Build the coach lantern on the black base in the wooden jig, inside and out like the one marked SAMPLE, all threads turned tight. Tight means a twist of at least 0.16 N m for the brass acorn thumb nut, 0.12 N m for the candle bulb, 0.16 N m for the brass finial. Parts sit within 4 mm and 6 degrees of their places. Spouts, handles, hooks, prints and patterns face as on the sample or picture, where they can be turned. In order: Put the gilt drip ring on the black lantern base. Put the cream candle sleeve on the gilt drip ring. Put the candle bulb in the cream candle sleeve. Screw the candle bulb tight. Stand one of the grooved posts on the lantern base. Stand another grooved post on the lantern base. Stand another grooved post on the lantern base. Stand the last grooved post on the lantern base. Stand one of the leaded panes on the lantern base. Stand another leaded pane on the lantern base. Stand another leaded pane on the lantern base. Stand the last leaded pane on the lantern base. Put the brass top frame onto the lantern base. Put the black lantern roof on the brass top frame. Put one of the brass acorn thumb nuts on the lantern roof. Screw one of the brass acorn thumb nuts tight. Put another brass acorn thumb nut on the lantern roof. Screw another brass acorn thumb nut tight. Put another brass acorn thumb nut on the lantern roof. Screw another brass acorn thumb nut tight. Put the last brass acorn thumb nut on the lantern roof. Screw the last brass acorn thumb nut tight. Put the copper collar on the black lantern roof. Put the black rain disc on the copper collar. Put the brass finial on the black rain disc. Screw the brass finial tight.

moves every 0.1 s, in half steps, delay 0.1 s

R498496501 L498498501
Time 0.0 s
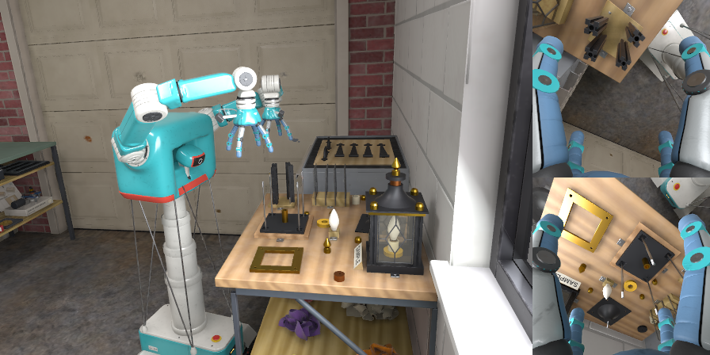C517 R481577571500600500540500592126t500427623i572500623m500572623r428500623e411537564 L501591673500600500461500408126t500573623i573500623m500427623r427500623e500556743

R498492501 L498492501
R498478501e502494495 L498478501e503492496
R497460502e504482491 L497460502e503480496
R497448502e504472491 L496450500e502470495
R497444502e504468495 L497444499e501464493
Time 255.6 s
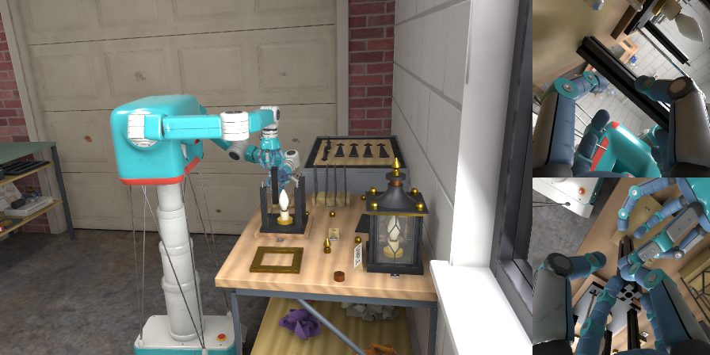C517 R498620663497600501593503464054t500471623i508500624m500539624r494500623e469563597 L500641669461526412590491457040t500527623i526500623m500473623r435500621e458620751

R496498501r497500500
Rr501500500
Rr503500500
L496496501
Rt500487500i507500500m500493500r493500500
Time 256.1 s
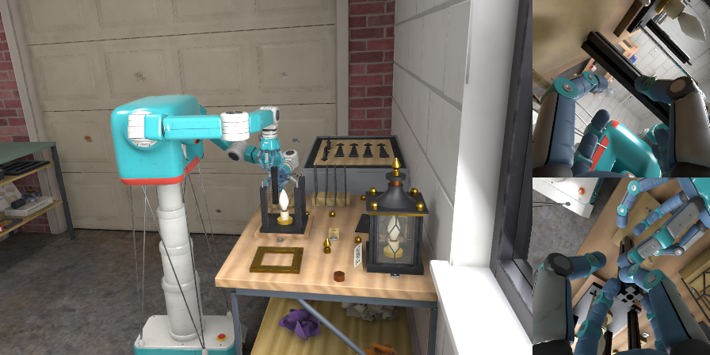C517 R497620663497600501593503464054t500471623i506500623m500539624r491500623e469563597 L500641670461526412590492457040t500527623i526500623m500473623r435500621e457621752

hold
Ri507500500
Ri507500500r493500500
Ri507500499r492500499
Ri507500499m500497499r492500499
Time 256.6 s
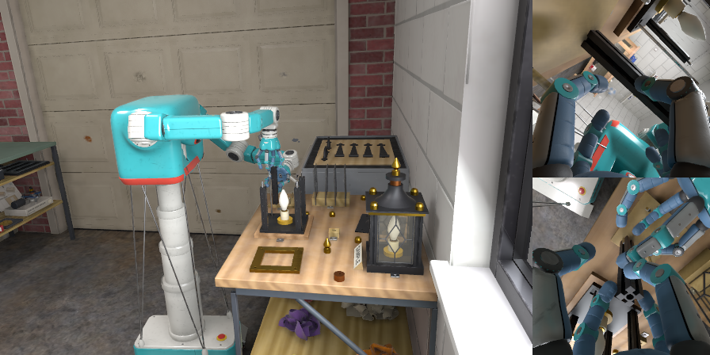C517 R497620663497600501593503464061t500459623i513500623m500533624r484500623e469563597 L499641670461526412590492457040t500527623i526500623m500473623r435500621e457621752

Ri509500500m500496498r490500500
Ri511500501m500494498
Rm500494498
hold
Rm500494499 Lr499500500
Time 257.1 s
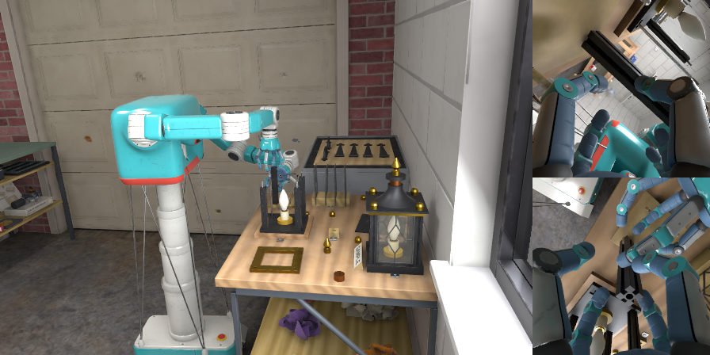C517 R498620663497600501593503464059t500459623i524500622m500531623r473500623e469563597 L499641670461526412590492457040t500527623i526500623m500473623r436500621e457621752

Rm500495500
hold
Rm500495500 L498496500
R496496499500500498500m500496500 L499496506502498502500
R494496499 L498498513503496505500
R494496499500500498500m500497498 L497498517503494505500
R493494497499500496500 L500498518503494505500
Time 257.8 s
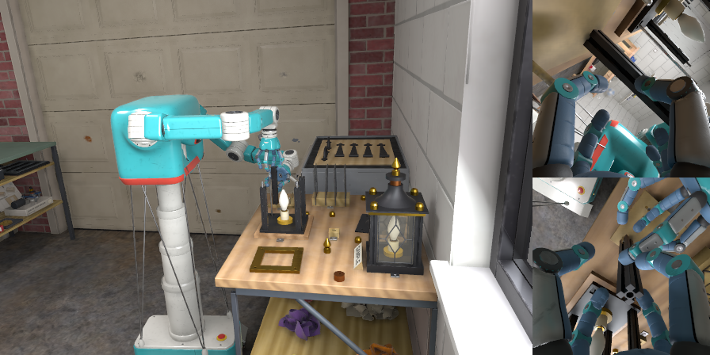C517 R497620663498600501593502464059t500459623i527500623m500531624r472500623e469563597 L500641671461526412591495459040t500527623i526500623m500473623r436500622e457621754

Rm500497497 L500498518503496505500i501500500
R497494496500502498500m500496497 L501500514503496505500
R509496494m500495497 L513500504
R519496492500500498500m500495499 L526498495
R524496489m500498501 L532496487
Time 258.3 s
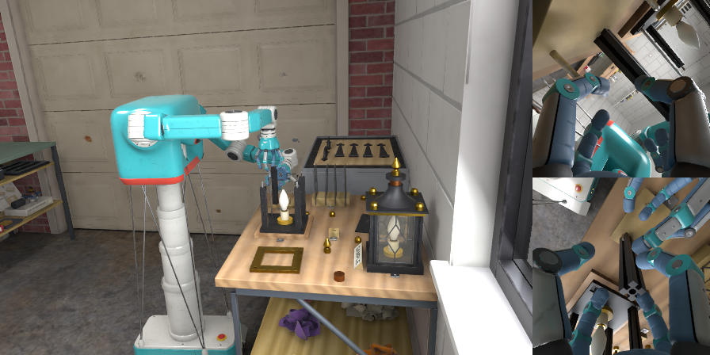C517 R498620662500600501593500463058t500459623i528500623m500530621r472500623e469562595 L501641674464527411593500462040t500527623i524500623m500473623r436500621e456621756

R524496489m500502502 L532496486
R524496489m500503502 L530496486
R521498492m500503501 L526496487
R511498496 L515496491
R498498500 L498498500500500500500
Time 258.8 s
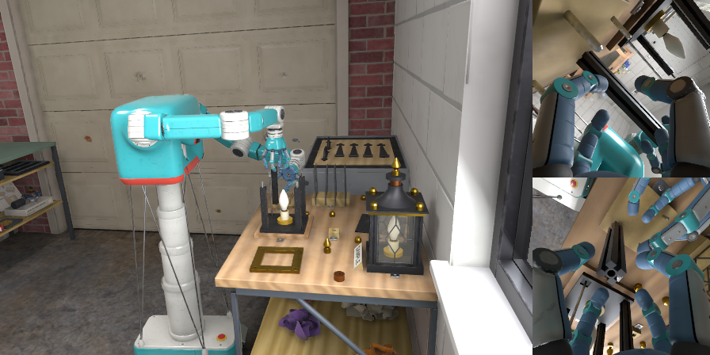C517 R504619659500600500593500464058t500459623i528500623m500530623r472500623e469562596 L509641671463527411592500462040t500527623i526500623m500473623r436500621e463615748

hold
hold
hold
hold
L500496500504500497500
R500498500 L500498498509500496500
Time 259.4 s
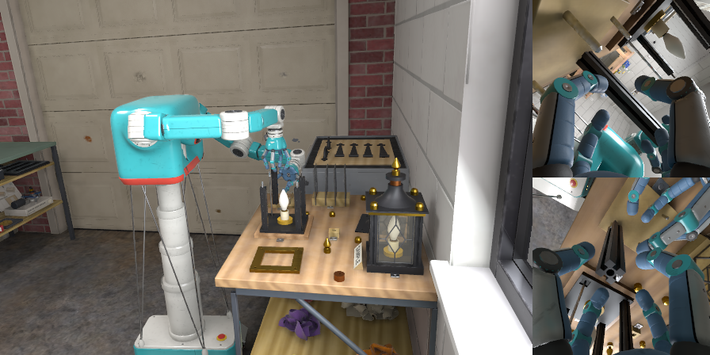C517 R504619659500600500593500464059t500459623i528500623m500531623r472500623e469562596 L509641671463527411592500462040t500527623i526500623m500473623r436500621e463615748

R500498500 L499498496511500496500
R500498500 L497498496511500496500
R500498500 L498496498511500496500
R500498500 L498498498509500496500
L500498498505500497500
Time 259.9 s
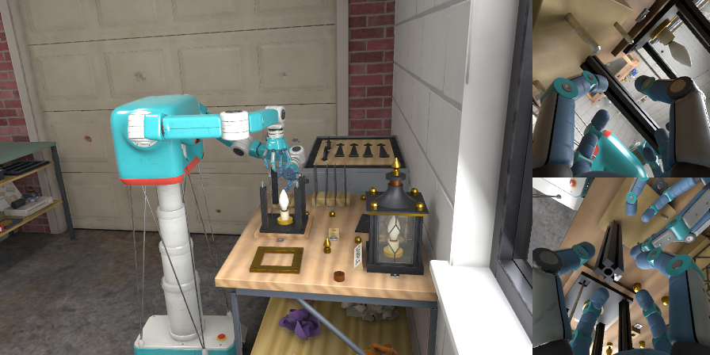C517 R505620659500600500593500464059t500459623i528500623m500531623r472500623e469562596 L509642671465536414592500462040t500527623i526500623m500473623r436500621e464614750

hold
hold
hold
Ri493500501r507500501
hold
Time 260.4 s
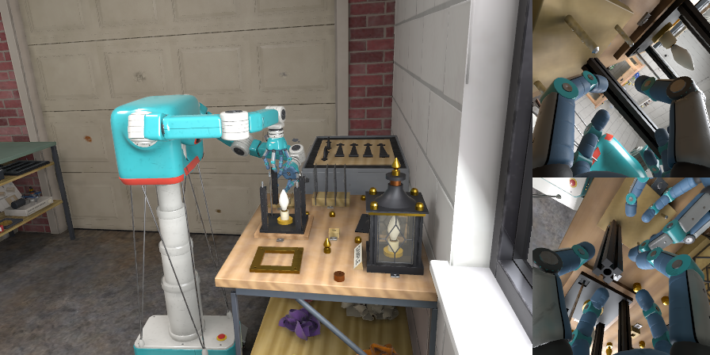C517 R505620659500600500593500464059t500459623i528500623m500531623r472500623e469562596 L509642670465539415592500462040t500527623i526500623m500473623r436500621e464613750

Ri493500501r507500501
Ri493500501r507500501
Ri493500501r507500501
Ri493500500r507500500
Ri491500499r508500499
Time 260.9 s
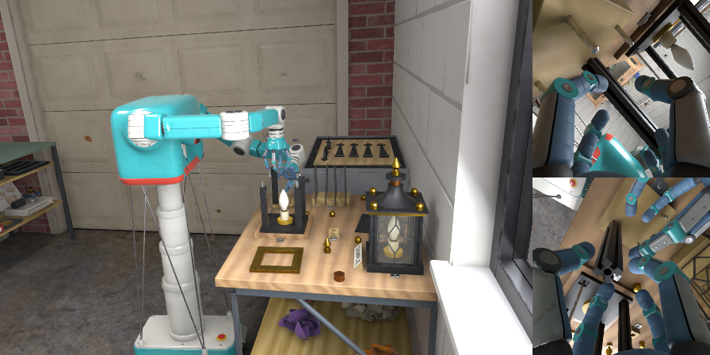C517 R505620659500600500593500464059t500459623i518500625m500531623r482500625e469562596 L509642670465539415592500462040t500527623i526500623m500473623r436500621e464613750

Ri490500498r510500498
hold
hold
hold
L495494497502500500500
